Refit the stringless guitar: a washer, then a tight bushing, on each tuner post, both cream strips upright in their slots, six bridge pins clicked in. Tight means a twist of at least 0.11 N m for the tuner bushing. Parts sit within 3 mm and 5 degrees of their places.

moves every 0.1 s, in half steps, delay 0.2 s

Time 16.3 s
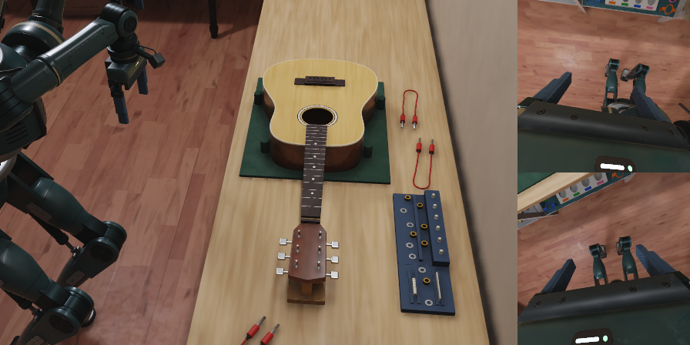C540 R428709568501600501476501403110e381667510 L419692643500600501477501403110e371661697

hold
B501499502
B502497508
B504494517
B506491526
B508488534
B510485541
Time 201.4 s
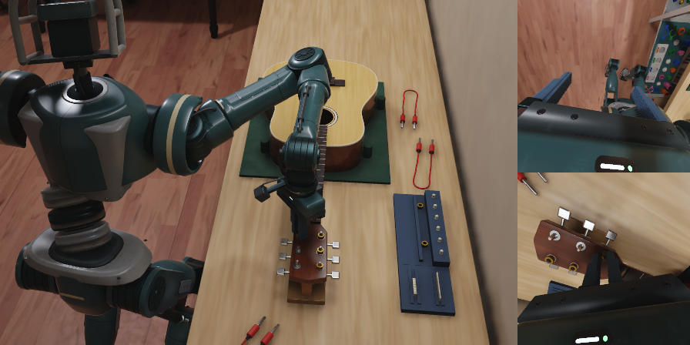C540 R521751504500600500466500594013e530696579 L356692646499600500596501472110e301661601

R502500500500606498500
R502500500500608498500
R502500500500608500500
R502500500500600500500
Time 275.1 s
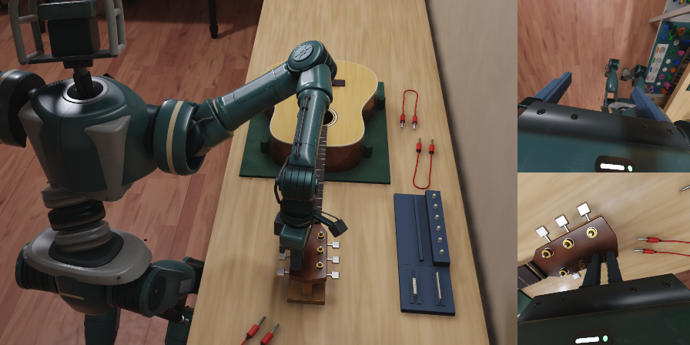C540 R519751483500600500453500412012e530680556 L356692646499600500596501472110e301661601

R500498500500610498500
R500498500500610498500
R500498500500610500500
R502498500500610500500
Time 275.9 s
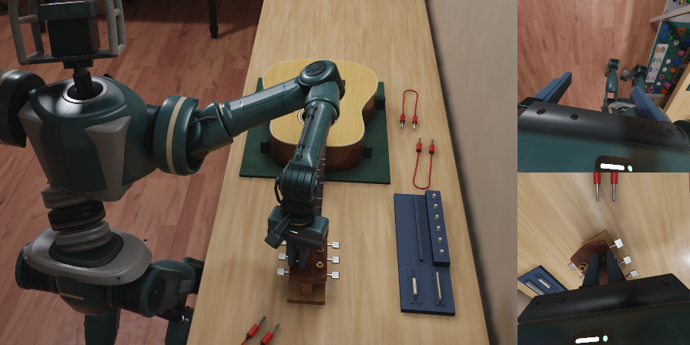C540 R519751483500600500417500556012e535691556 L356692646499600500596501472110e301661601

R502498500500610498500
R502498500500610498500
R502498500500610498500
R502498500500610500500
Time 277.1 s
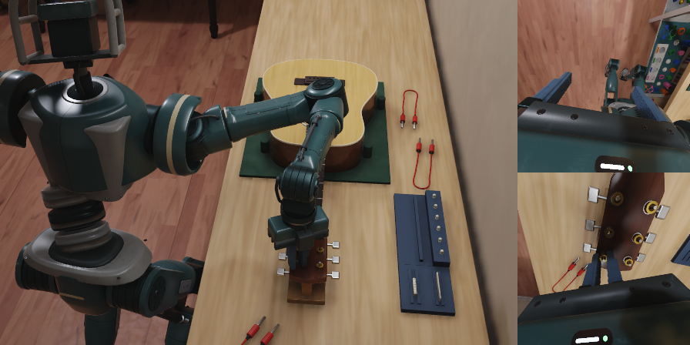C540 R518751483500600500596500529012e537700556 L356692646499600500596501472110e301661601

R502498500500500498510
R502498500500500498507
hold
hold
hold
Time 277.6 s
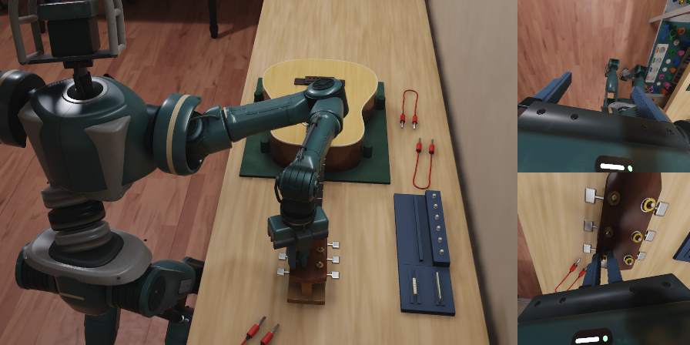C540 R518751483500600500596500528012e537700556 L356692646499600500596501472110e301661601

hold
R500500500
hold
R498500500500474500500
R500500500500430502500
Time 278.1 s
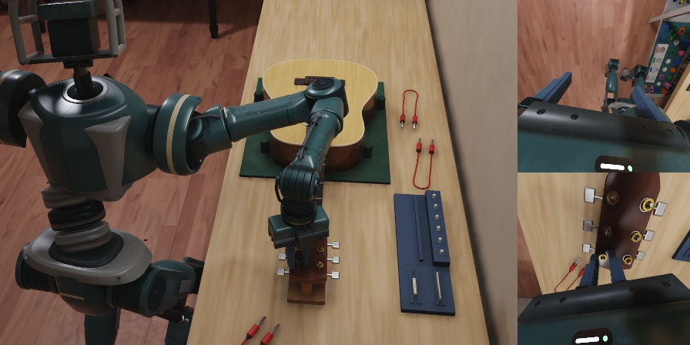C540 R519751483500600500596500528019e537699556 L356692646499600500596501472110e301661601

R500500500500400502500
R500500500500392500500e494478503
R500500500500390500500
R500500500500390500500
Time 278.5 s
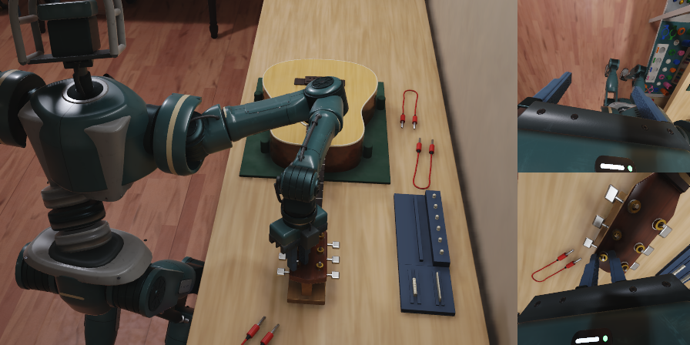C540 R519751483500600500567500574019e536697556 L356692646499600500596501472110e301661601

R500500500500390500500
R500500500500390500500
R500500500500390500500
R500500500498390500500
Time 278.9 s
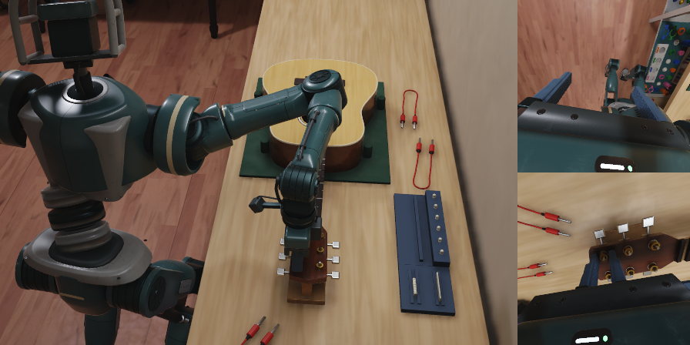C540 R519751483500600500501500600019e536694556 L356692646499600500596501472110e301661601

R500500500498390500500
R500500500500390500500
R500500500500390502500
R500500500500390502500
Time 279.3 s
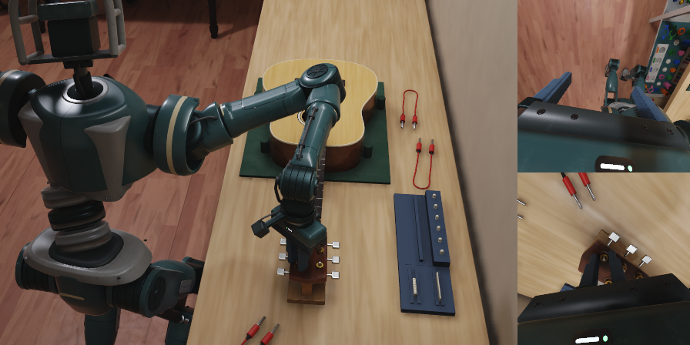C540 R519751483500600500420500560019e534689556 L356692646499600500596501472110e301661601

R500500500500390500500
R500500500500390500500e487470498
R498500500500390500500
R500500500500390500500
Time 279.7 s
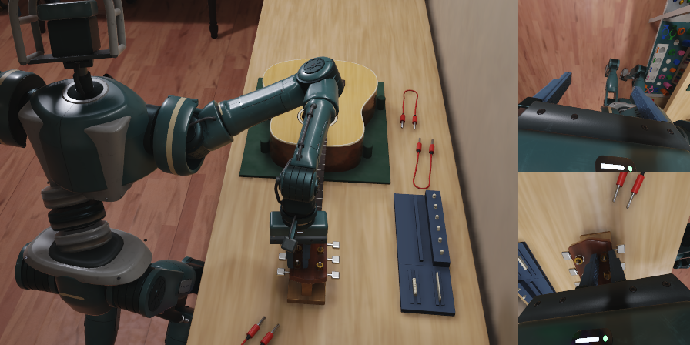C540 R519751483500600500402500481019e532684556 L356692646499600500596501472110e301661601

R500500500498390502500
R500500500498390502500
R500500500500390500500
R500500500500390500500
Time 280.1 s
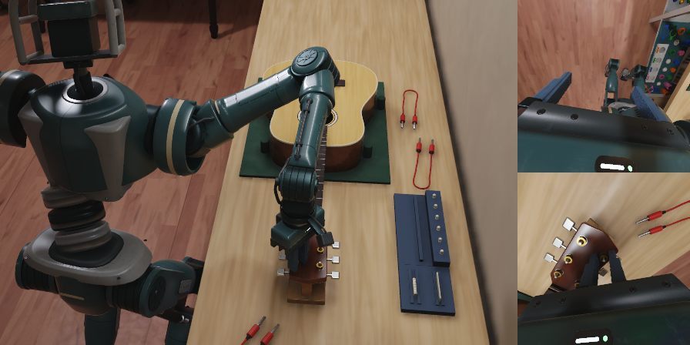C540 R519751483500600500449500414019e529678555 L356692646499600500596501472110e301661601

R500498500500390500500e476460492
R500500500500390502500
R500500500500390500500
R500500500500390500500
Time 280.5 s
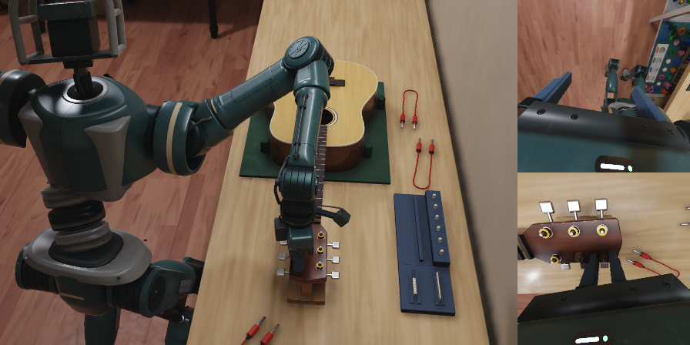C540 R519751483500600500529500404019e524670553 L356692646499600500596501472110e301661601

R498500500498416500500
R500500500498460500500
hold
hold
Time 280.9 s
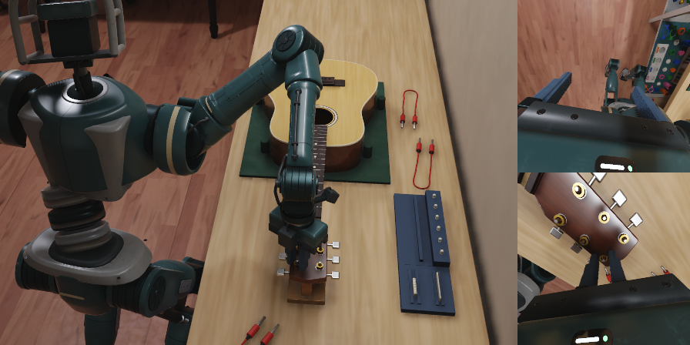C540 R519751483500600500583500445019e520665551 L356692646499600500596501472110e301661601

hold
R500500500500500500481
hold
hold
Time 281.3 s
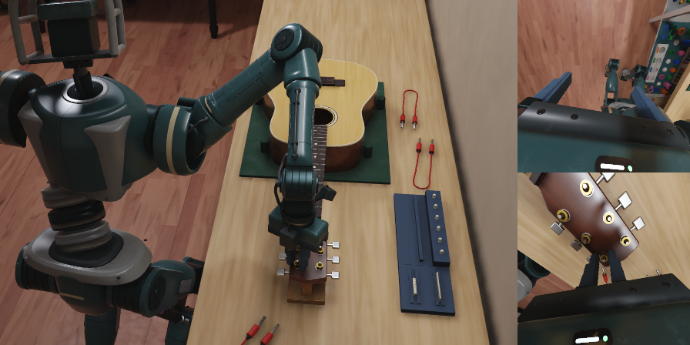C540 R519751483500600500584500446017e520665552 L356692646499600500596501472110e301661601

hold
R500500500500526500500
R500500500500570500500
R500500500500600500500
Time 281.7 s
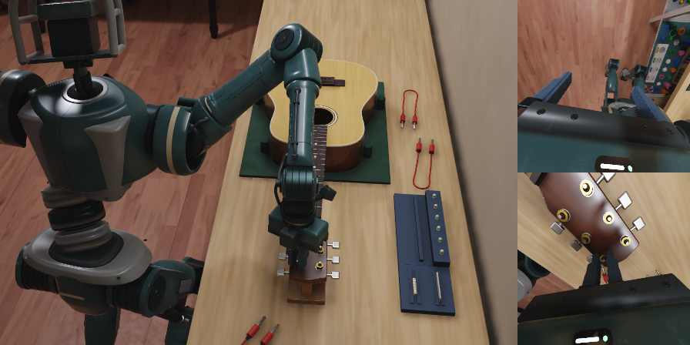C540 R519751483500600500580500439013e520666552 L356692646499600500596501472110e301661601

R500500500500608500500e524534510
R500500500500610500500
R500500500500610500500
R500500500500610500500
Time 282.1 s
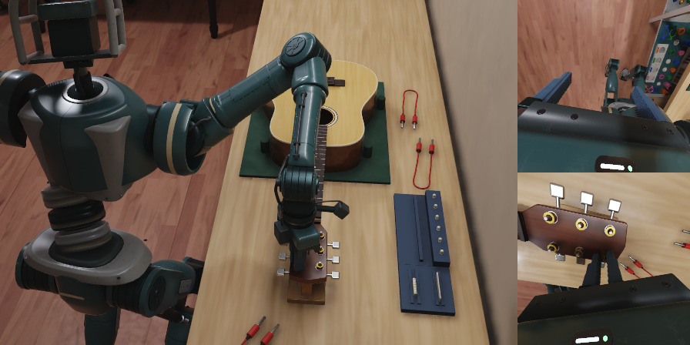C540 R519751483500600500513500401013e526673554 L356692646499600500596501472110e301661601

R500500500500610500500
R500500500500610498500
R500500500500610498500
R500500500500610500500
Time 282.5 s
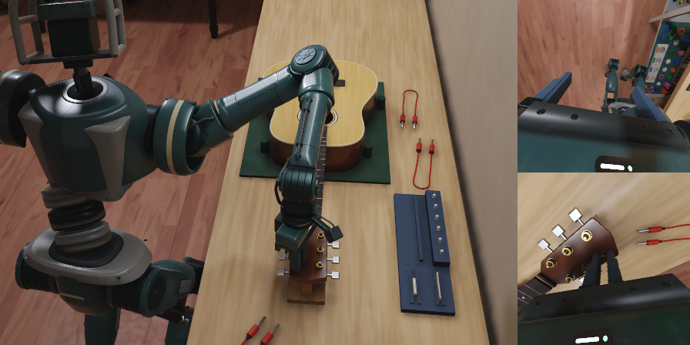C540 R519751483500600500435500424013e530681556 L356692646499600500596501472110e301661601

R500500500500610500500
R500500500500610500500
R500500500500610500500e506516501
R500500500500610498500
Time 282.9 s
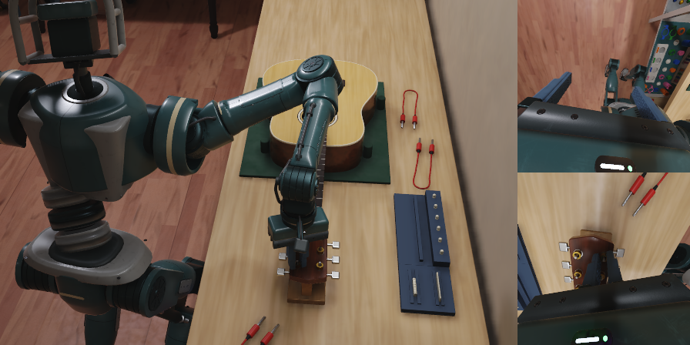C540 R519751483500600500400500497013e533687556 L356692646499600500596501472110e301661601

R502500500500610498500
R502500500500610500500
R502500500500608500500
R502500500500608498500
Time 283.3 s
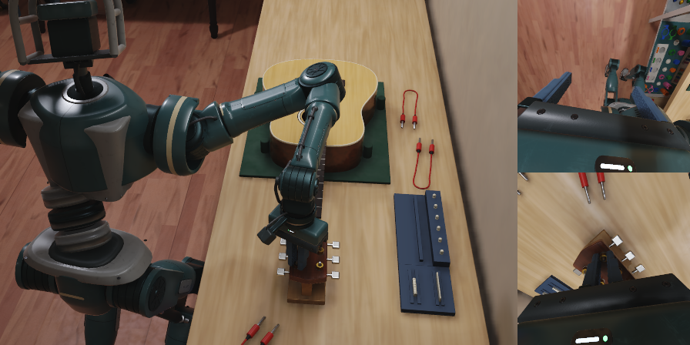C540 R518751483500600500430500572013e535691556 L356692646499600500596501472110e301661601

R502500500500610498500
R502500500500610498500
R502500500500610498500
R502500500500610498500
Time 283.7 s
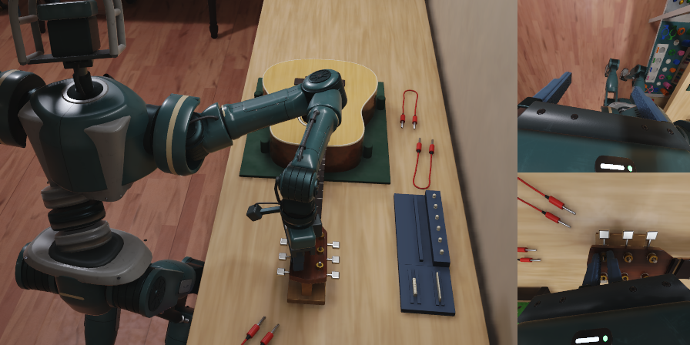C540 R518751483500600500506500600013e536695556 L356692646499600500596501472110e301661601

R502500500500610500500
R502500500500610500500
R502500500500610498500
R502500500500586498500
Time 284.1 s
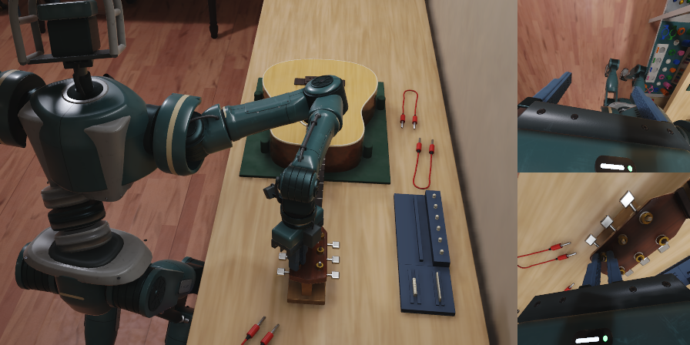C540 R518751483500600500578500563013e537699556 L356692646499600500596501472110e301661601

R502500500500542500500
hold
hold
R502500500500498500510
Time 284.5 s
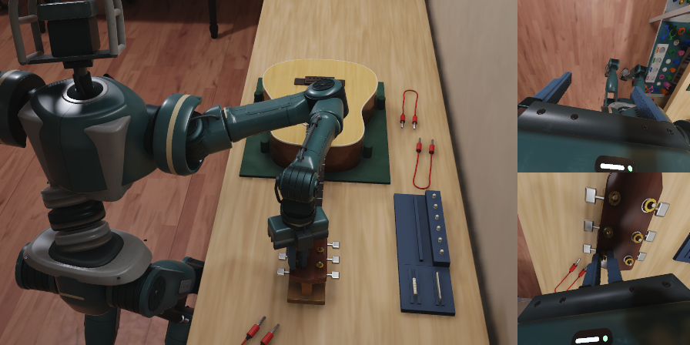C540 R518751483500600500596500528013e537700556 L356692646499600500596501472110e301661601

R502500500500498500507
hold
hold
R498498500500492500500
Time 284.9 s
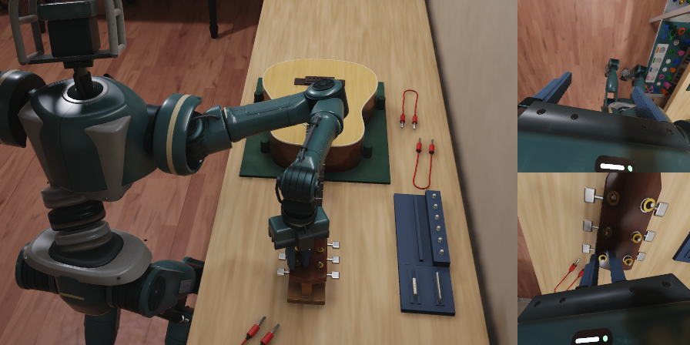C540 R519751483500600500596500528020e537700556 L356692646499600500596501472110e301661601

R500500500500454500500
R500500500500412500500e496482503
R500500500500394500500
R500500500500390500500
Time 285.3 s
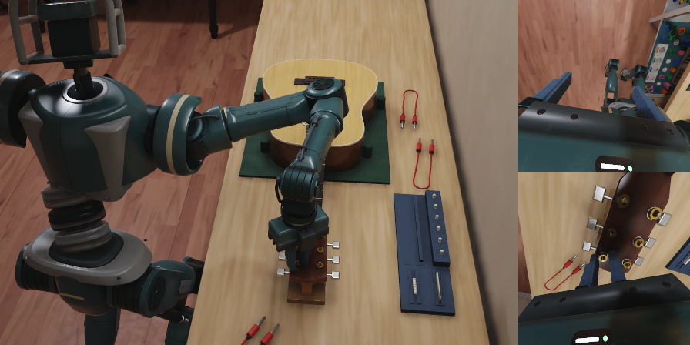C540 R519751483500600500581500559020e537698556 L356692646499600500596501472110e301661601

R500500500500390500500
R500500500500390500500
R500500500500390500500
R500500500498390500500
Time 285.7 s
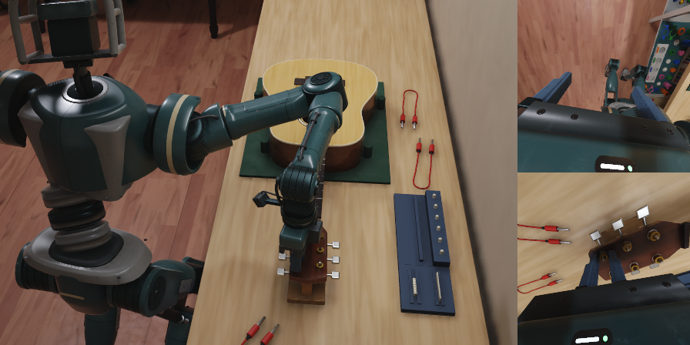C540 R519751483500600500511500599020e536695556 L356692646499600500596501472110e301661601

R500500500500390500500
R500500500500390500500
R500500500500390500500
R498500500500390502500e492478501
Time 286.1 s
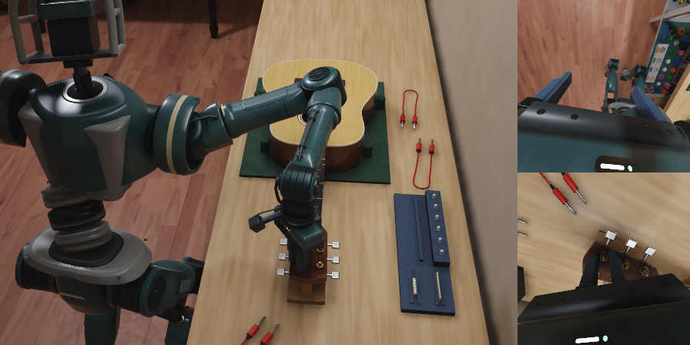C540 R519751483500600500434500575020e535692556 L356692646499600500596501472110e301661601

R500500500498390502500
R500500500500390500500
R500500500500390500500
R500500500500390500500
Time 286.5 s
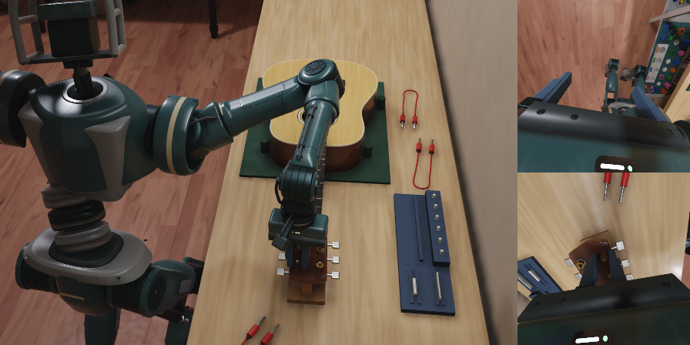C540 R519751483500600500401500511020e534688556 L356692646499600500596501472110e301661601

R500500500500390500500e487470498
R500500500500390502500
R500500500498390502500
R500500500500390500500
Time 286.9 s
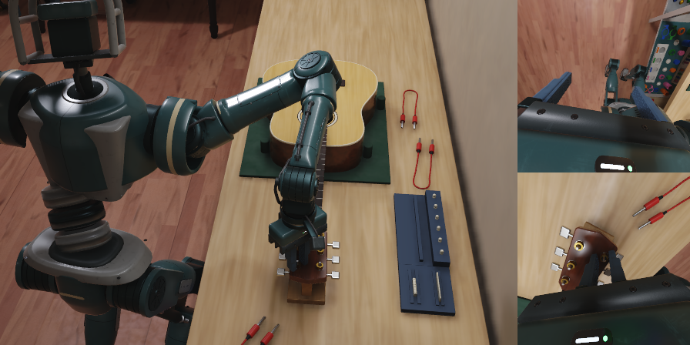C540 R519751483500600500432500427020e531681555 L356692646499600500596501472110e301661601

R498500500500390500500
R500500500500390500500
R500498500500390500500e476462492
R500498500498390500500
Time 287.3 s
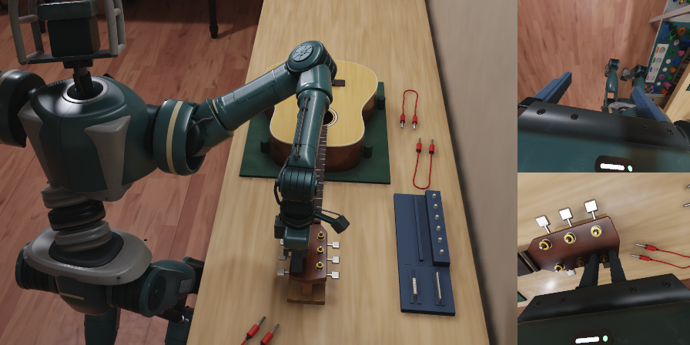C540 R519751483500600500509500400020e527675554 L356692646499600500596501472110e301661601

R500500500498390500500
R500500500500398502500
R500500498500438502500
R500500498500478500500
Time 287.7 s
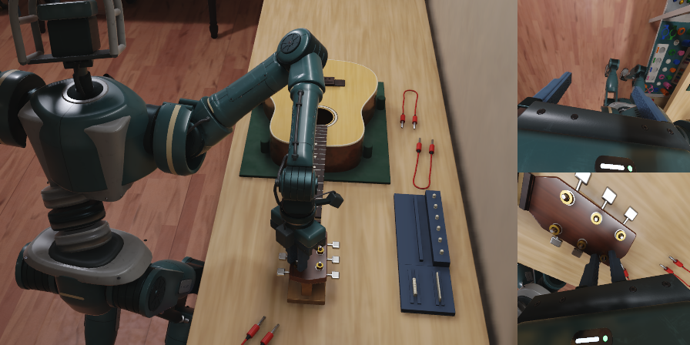C540 R519751483500600500578500438020e521667552 L356692646499600500596501472110e301661601

hold
hold
R500500502500502500481
hold
hold
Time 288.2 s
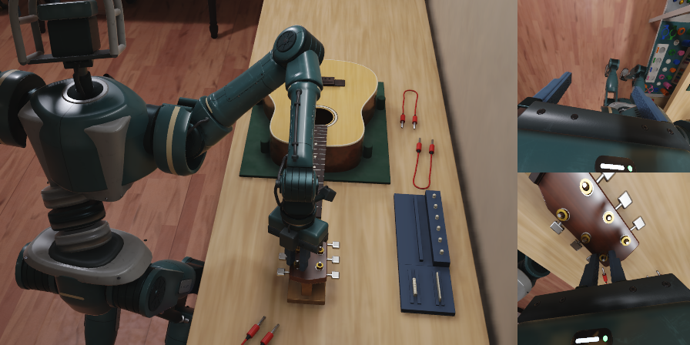C540 R519751483500600500584500446020e521666552 L356692646499600500596501472110e301661601

hold
hold
hold
R500500500500542500500
R500500500500586500500
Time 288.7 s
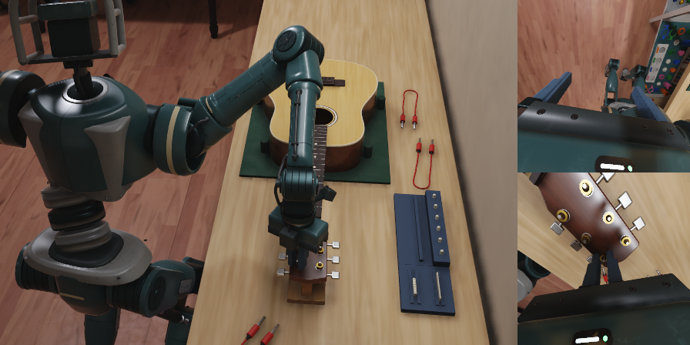C540 R519751483500600500584500445013e521666552 L356692646499600500596501472110e301661601

R500500500500602500500e524532510
R500500500500602500500
R500500500500604500500
R500500500500604500500
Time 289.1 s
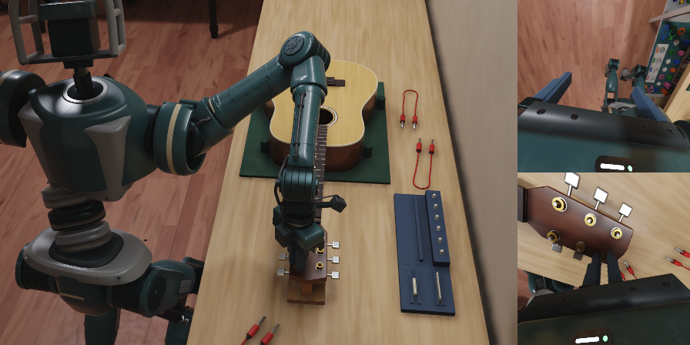C540 R519751483500600500537500407013e526673554 L356692646499600500596501472110e301661601

R500500500500602500500
R500500500500602500500
R500500500500604500500
R500500500500604500500
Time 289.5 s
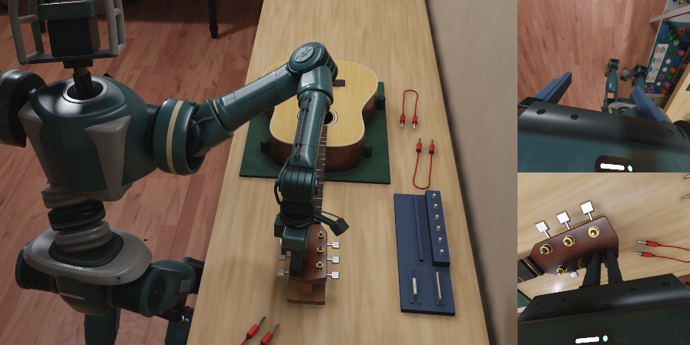C540 R519751483500600500461500408013e530680555 L356692646499600500596501472110e301661601

R500500500500602500500
R500500500500602500500
R500500500500604500500e507516503
R502500500500604500500
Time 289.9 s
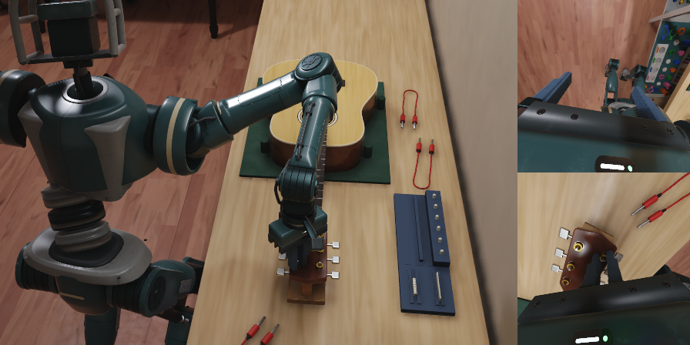C540 R519751483500600500408500462013e533686556 L356692646499600500596501472110e301661601

R502500500500604500500
R502500500500596500500
R502500500500560498500
R502500500500522498500
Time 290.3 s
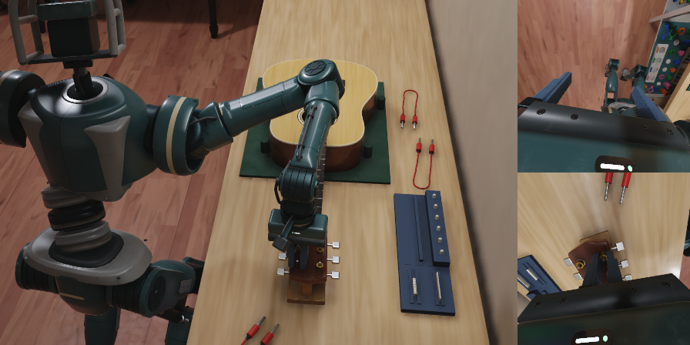C540 R518751483500600500407499537013e534690556 L356692646499600500596501472110e301661601

hold
hold
R502500500500500500510
R502500500500500500506
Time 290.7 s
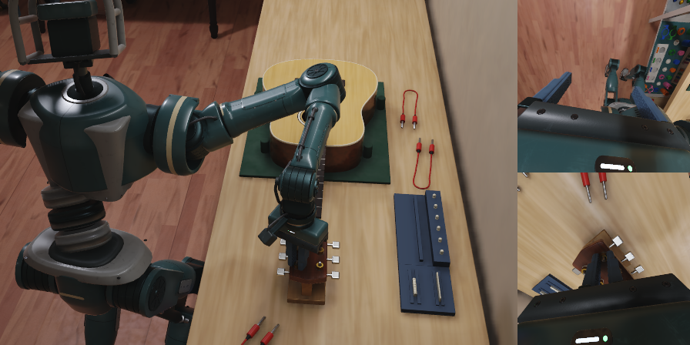C540 R519751483500600500415500553013e534690556 L356692646499600500596501472110e301661601

R500500500
hold
hold
hold
